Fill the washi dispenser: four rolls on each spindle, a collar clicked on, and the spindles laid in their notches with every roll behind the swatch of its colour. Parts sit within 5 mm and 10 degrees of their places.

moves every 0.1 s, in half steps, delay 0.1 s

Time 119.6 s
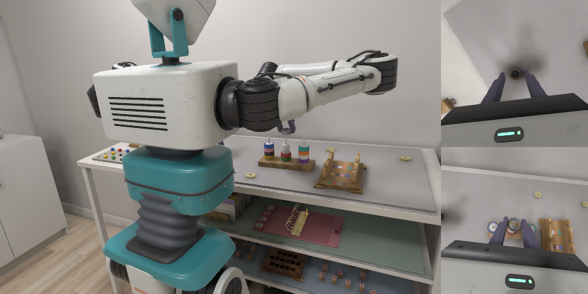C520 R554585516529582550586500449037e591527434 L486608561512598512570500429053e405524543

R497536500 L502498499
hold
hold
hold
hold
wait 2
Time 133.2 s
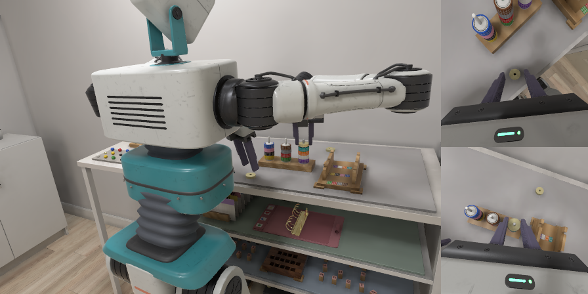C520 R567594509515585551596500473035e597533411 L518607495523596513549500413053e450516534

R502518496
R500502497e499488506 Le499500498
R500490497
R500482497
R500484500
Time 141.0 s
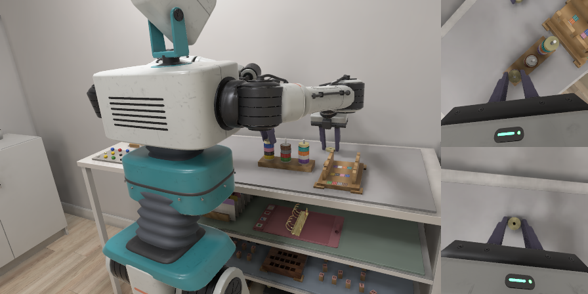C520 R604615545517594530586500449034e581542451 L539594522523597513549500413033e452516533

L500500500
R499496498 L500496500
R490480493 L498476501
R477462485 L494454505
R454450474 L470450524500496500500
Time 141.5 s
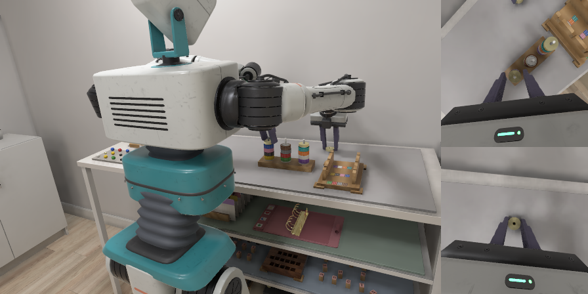C520 R603614544517594530586500449034e582541450 L539592522523597513549500413048e452515533

R439446463 L446460544500490500505
R431444459 L429482559500488500500e428482523
R428444458 L424502562500488500508
R427444457e512466476 L424514562500488500500
R427444457e509464479 L423520564500488503503
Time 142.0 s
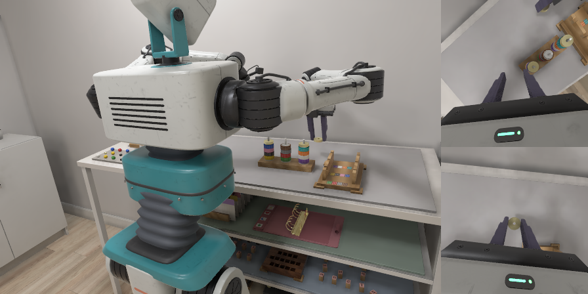C520 R585597534518594530586500449034e589531439 L522585536522596515557500418056e431510539

R427446457 L424522562500488503500
R427448457 L424524562500488500504
R424448456 L424522562500486500500
R423456455 L424522562501486502500
R427480457 L424522562501488502500e437510499
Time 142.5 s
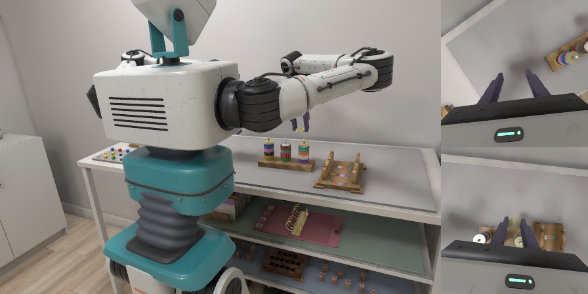C520 R566584523518594530586500449034e590524436 L503590552520596517566499425063e415514542

R434506464 L424522562500488500505
R459526478 L427520560500488500500
R484536492 L434520555501488502500
R497526500 L449516542501490502500
L464512529
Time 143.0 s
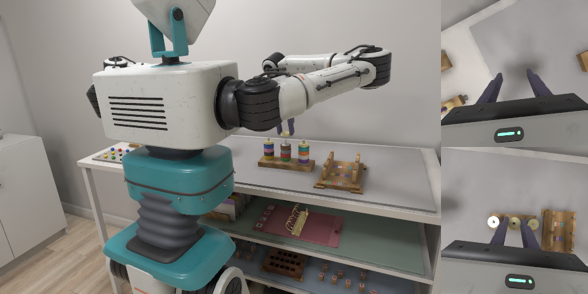C520 R553587515517594529586500449034e589525438 L481596570518596519575500434068e396519540

L480506517500498500500
hold
hold
L502498499
hold
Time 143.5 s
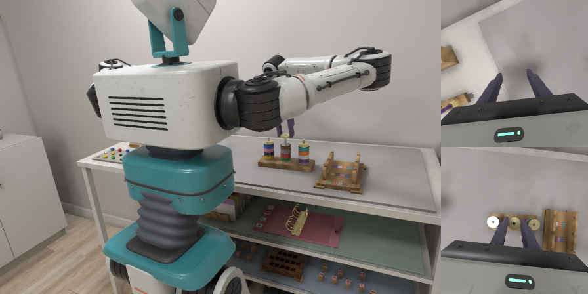C520 R553587515517594530586500449034e589525438 L478598573517597520576500435068e394520540

hold
hold
R500502500
R499506498
R499508498
R500508500
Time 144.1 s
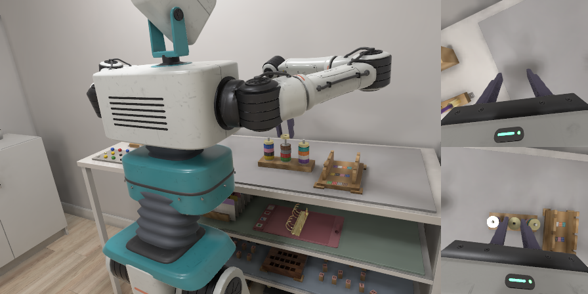C520 R553588515517594530586500449034e589525438 L478597572517596520576500435068e394520540

R500510500
R500512500
R500508500
hold
hold
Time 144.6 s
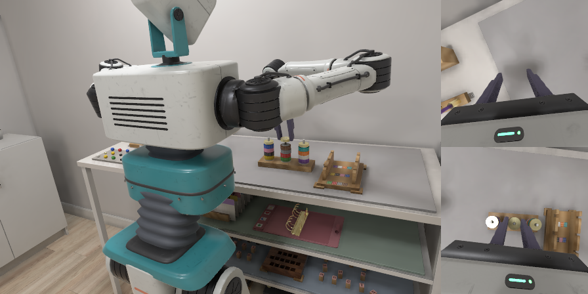C520 R553590515517594530586500449034e590526438 L478597572517596520576500435068e394520540

R500510500
R500522500
R500526500
R500526500
R502528499
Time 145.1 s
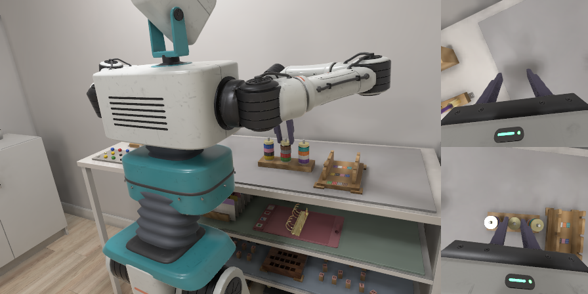C520 R553594515518594530586500449034e590528438 L478597572517596520576500435068e395520540

R500536497
R500538497
R500532497
R500516497
R500502497
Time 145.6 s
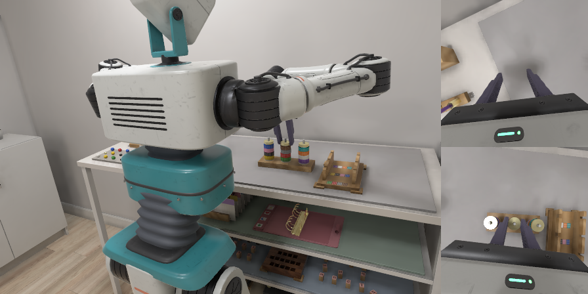C520 R553594515518593531586500449033e590529438 L478597572517596520576500435068e395520540

R500490497
R500482497
R499484498
hold
hold
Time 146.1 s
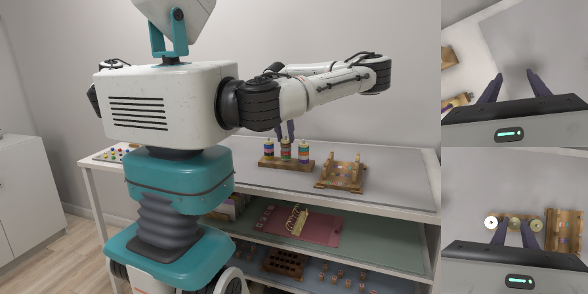C520 R553592515517594530586500449033e590527438 L478597572517596520576500435068e394520540

R500498500
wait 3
R500506500
R500512500
R500512500
R500508500500500500515
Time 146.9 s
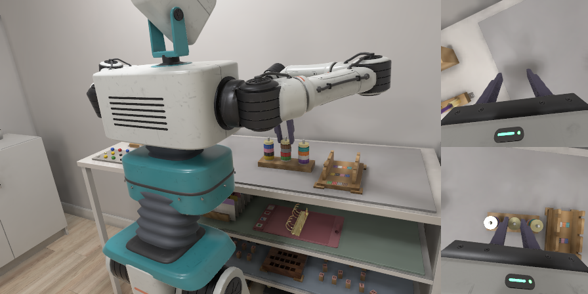C520 R553594515517594530586500449033e590528438 L478597572517596520576500435068e394520540

hold
hold
hold
hold
hold
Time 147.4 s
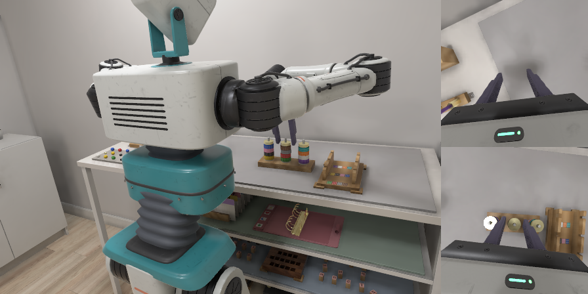C520 R553594515517594530586500449048e590528438 L478597572517596520576500435068e394520540

R500496500500502500500
R500474500502506499500
R500450500500510497500
R497438502501520494500
R494440502504530492500e480458527
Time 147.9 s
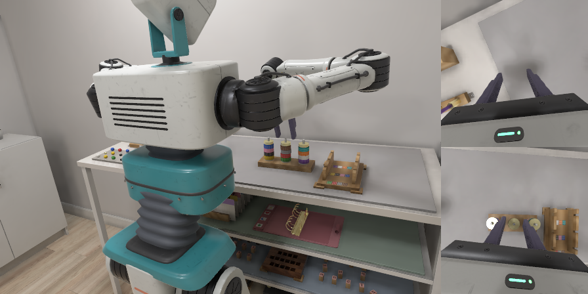C520 R553587515521594529583499444048e589526439 L478597572517596520576500435068e394520540

R488454504506534491500
R485472506504534492500
R479492508504534492500 L500500500
R476506508506536491500
R473516510506536491500
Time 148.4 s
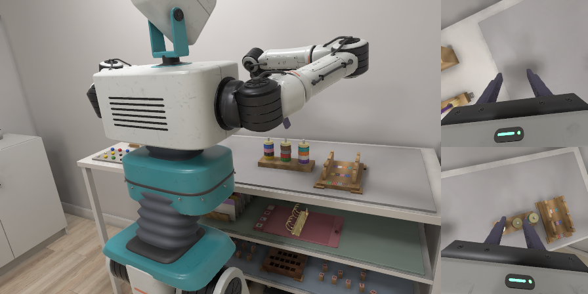C520 R548578517537590524560497420048e581518449 L478597572517597520576500435068e394520540

R468524511504534492503e448494555
R467528509504534492500e440476551
R467528509506534491500e436478549
R467528509506534491500e432484547
R467532509505534494500e433496544
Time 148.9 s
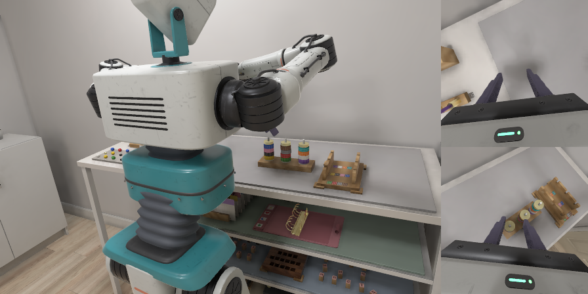C520 R540585519551585513530496405051e566514464 L478597572517596520576500435068e394520540

R469534508505532494500e432500539
R472536506504530492500e437504533
R482534506505524494500e454514526
R490532503505516496500
R496520501502508499500
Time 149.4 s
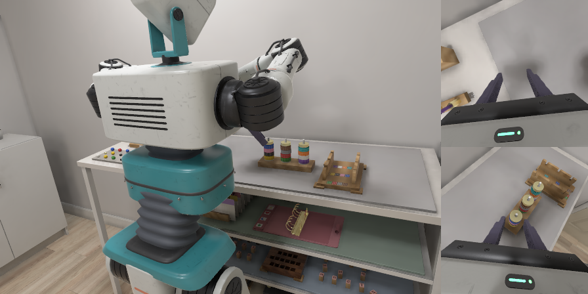C520 R533595521559581501502500400051e549515475 L478597572517596520576500435068e394520540

hold
hold
hold
hold
R516520498
R529540496
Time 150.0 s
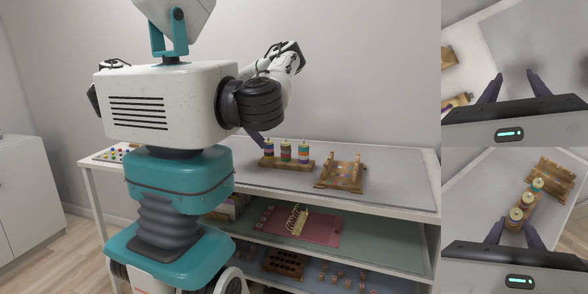C520 R533597521559581500500500400051e547517476 L478597572517596520576500435068e394520540

R532546496
R526538498
R516522498
hold
hold
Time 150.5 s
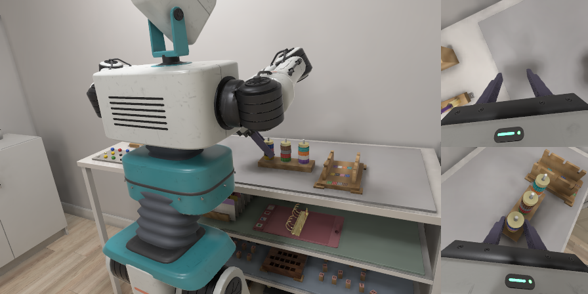C520 R539606520559581500500500400051e552522475 L478597572517596520576500435068e394520540

R500500500500500500482
hold
hold
hold
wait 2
R500496500
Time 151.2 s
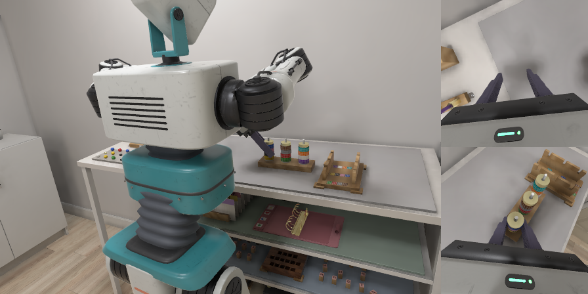C520 R539606520559581500500500400037e552522475 L478597572517596520576500435068e394520540

R498476501500500500495
R500452500
R505428496501502504500
R513416491503504510500
R525420484504506519500
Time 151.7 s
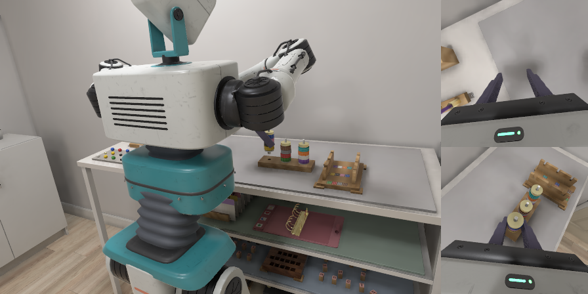C520 R540594520557582500499501400037e554516473 L478597572517596520576500435068e394520540

R537432476506508528500
R540452471506508533500
R542470469507508534500
R543482471506510533500
R542490472506510533500
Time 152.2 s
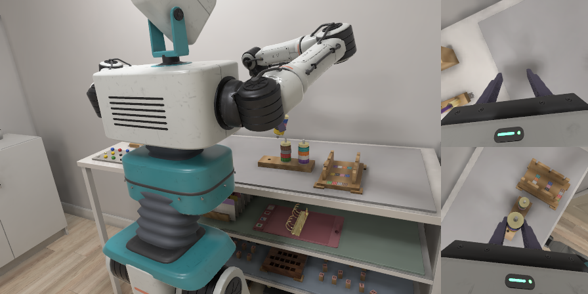C520 R550579513531595503491506401037e574508454 L478597572517596520576500435068e394520540

R542498472507510534500
R543500471507508534500
R543500471507508534500
R540502471507510534500
R542502472506510533500
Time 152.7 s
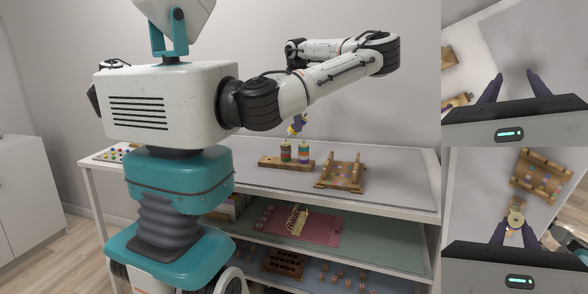C520 R562579505499600510480509402037e590516431 L478597572517596520576500435068e394520540

R542502472506508533500
R543500474507508534500
R543500474507510534500
R542500472507510534500
R542504472507508534500
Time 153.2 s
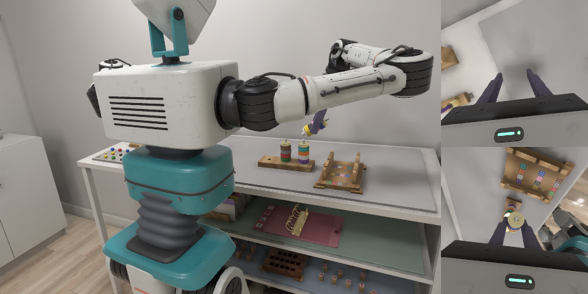C520 R575579496466592519468507406037e597526409 L478597572517596520576500435068e394520540

R543508474507508534500
R543512474506510533500
R544522473506510533500
R543534474508508531500
R538554477507506527500e501522494
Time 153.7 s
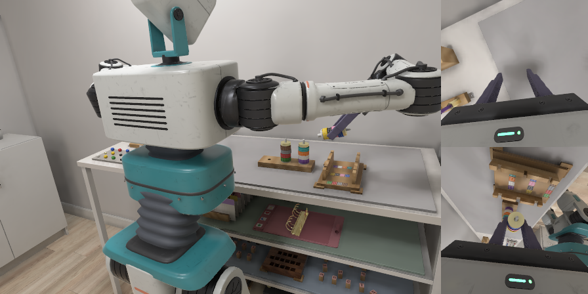C520 R586583489442577528459503409037e597532401 L478597572517596520576500435068e394520540

R529570482504506522500
R516564491501504512500
R503550498
R500526500
R500508500502500499500
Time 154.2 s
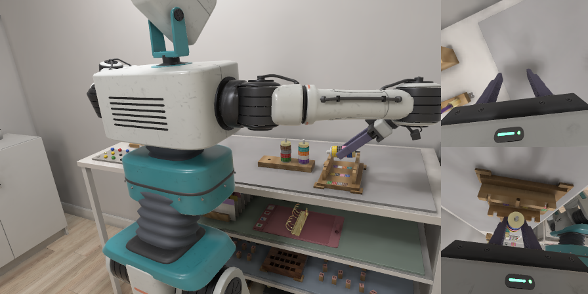C520 R591598486434567533456499410037e597539401 L478597572517596520576500435068e394520540

hold
hold
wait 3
R498504501
R498508501
R498510501
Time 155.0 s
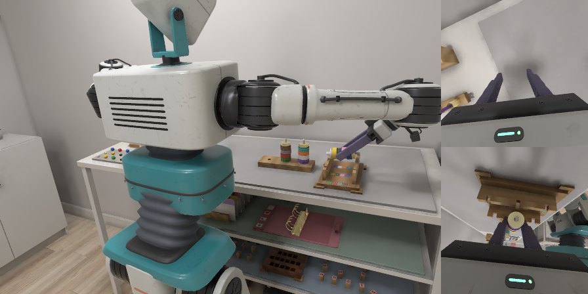C520 R591599486434567533456500410037e597539401 L478597572517596520576500435068e394520540

R500510500
R498510501
R498508501500500503500
R500510500501500504500
R500514500504500505500
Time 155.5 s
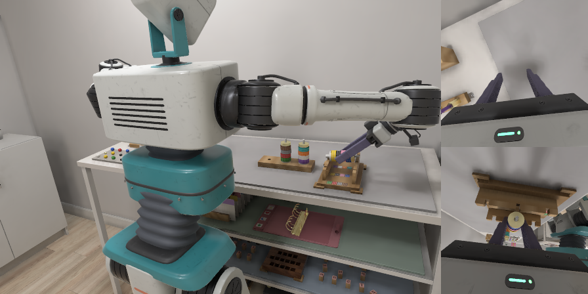C520 R591602487433566533455500410037e597540402 L478597572517596520576500435068e394520540

R500518500506500508500
R502520499505500511500
R502518499504500509500
R500514500502500506500
R500506500
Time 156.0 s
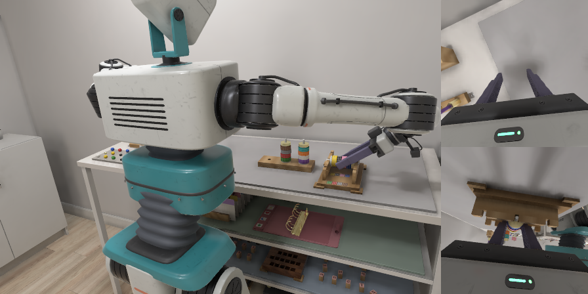C520 R591607486428559536456500410037e596544404 L478597572517597520576500435068e394520540

hold
hold
R500500500500500500511
hold
hold
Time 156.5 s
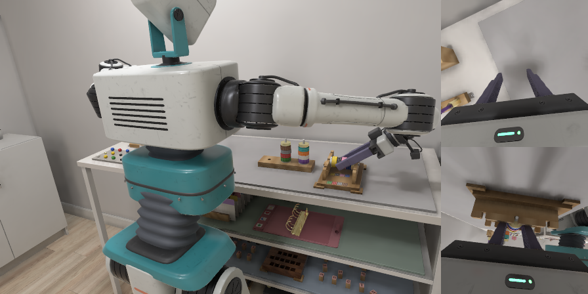C520 R591607486428559536456500410039e596545405 L478597572517596520576500435068e394520540

hold
hold
R500482500499498496500
R500460500497498490500
R494452505493498480500
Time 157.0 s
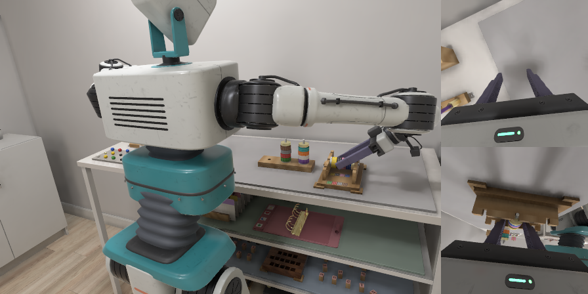C520 R591605486429561535456500410048e596544405 L478597572517597520576500435068e394520540

R484454509489498471500
R475460516487496465500
R466466522487496465500
R460470524487496465500
R457474526487496465500e500462530
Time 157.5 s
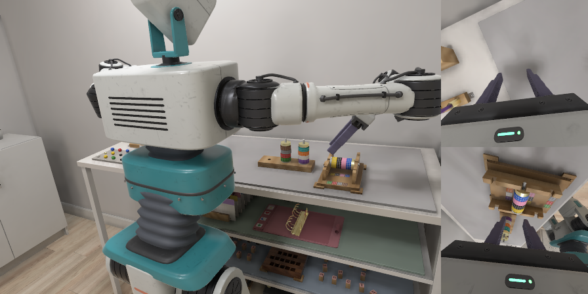C520 R584593491449582525459503409048e597535401 L478597572517597520576500435068e394520540

R452476530487496465500
R449476532487496465500
R448478530487498465500
R446478532487498465503
R447478533487496465500
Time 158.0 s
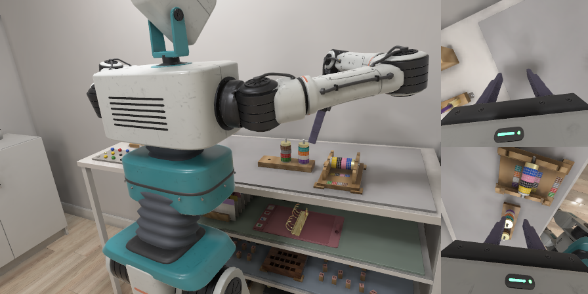C520 R571587499480597512464504407048e596525414 L478597572517597520576500435068e394520540

R447478533485496466500
R449482532485496466500
R451486531487496465500
R454492528487496465500
R457500526487496465500e430468588
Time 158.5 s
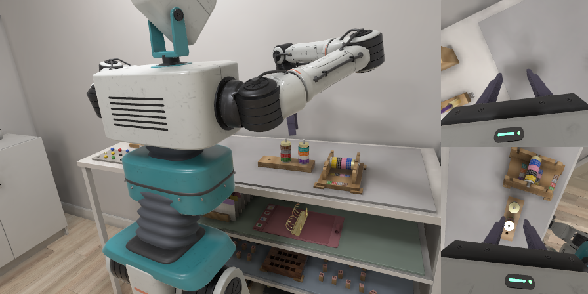C520 R557582508514599499469503405051e586514441 L478597572517597520576500435068e395520540

R462512525489496464500
R468522523489496464500
R475538516488496467500
R482550513489496468500
R490552507491496474500
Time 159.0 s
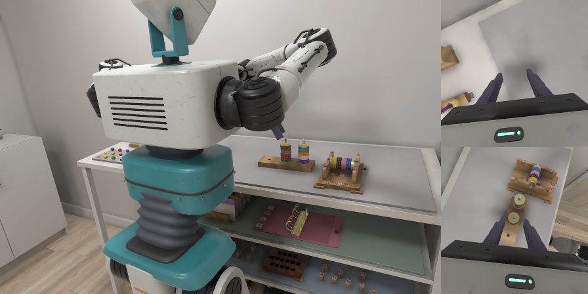C520 R548588514546588488473501404051e565510464 L478597572517597520576500435068e395520540

R495546504493498480500
R500528500
R500510500
R500502500500498500500
hold
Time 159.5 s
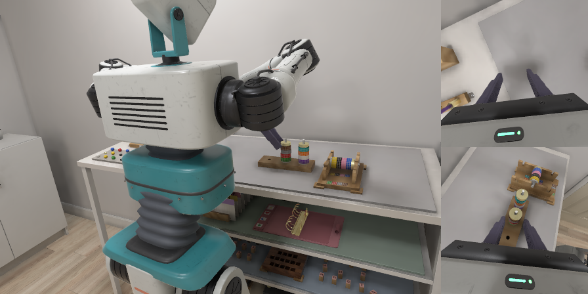C520 R547596515557581485474500403051e556516472 L478597572517596520576500435068e394520540

R500500500
hold
hold
hold
R515520497
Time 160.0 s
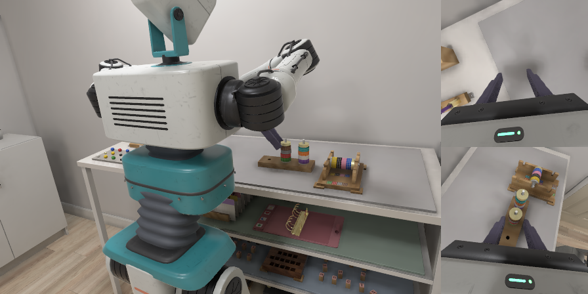C520 R547596515557581485474500403051e556516472 L478597572517596520576500435068e394520540

R529542492
R533546491
R529538492
R516522495
hold
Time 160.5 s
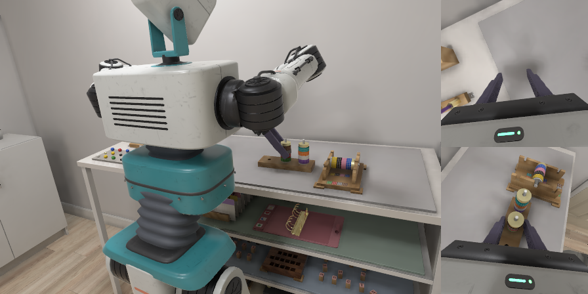C520 R554606513557581485474500403051e560521470 L478597572517596520576500435068e394520540

hold
R500500500500500500482
hold
hold
hold
hold
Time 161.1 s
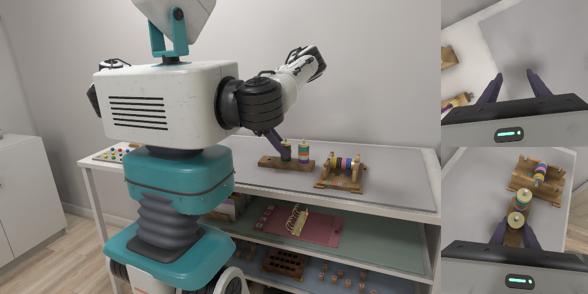C520 R554606513557581485475500403037e560521470 L478597572517596520576500435068e394520540

hold
R500494500500500500496
R500474500
R500452500
R504428495502502506500
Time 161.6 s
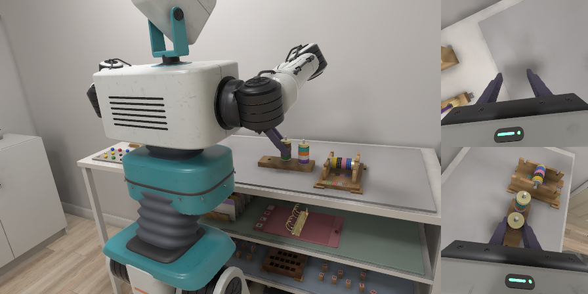C520 R554602513557581485475500403037e560520470 L478597572517597520576500435068e394520540

R509414489504502512500
R517424475508504521500
R523442466510504530500
R526464464512504533500
R526480464513504535500
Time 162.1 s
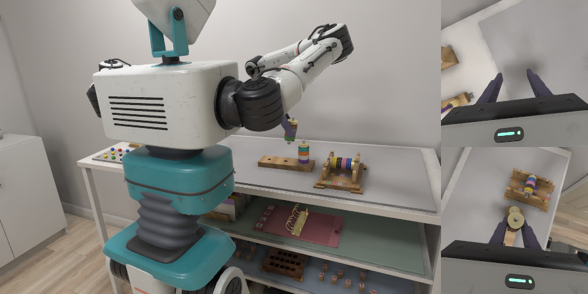C520 R559583506537593491472502404037e577508451 L478597572517596520576500435068e394520540

R526490464511504536500
R526496464510506535500
R526502464512506533500
R525504467512504533500
R524506465512504533500
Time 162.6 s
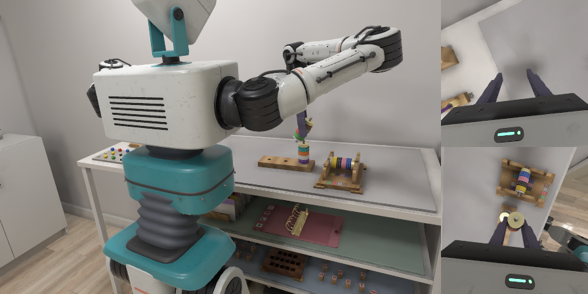C520 R565582497507600502467504406037e590513430 L478597572517596520576500435068e394520540

R526508464512504533500
R526508464513504535500
R526508464511504536500
R527508466510504535500
R525508467512504533500
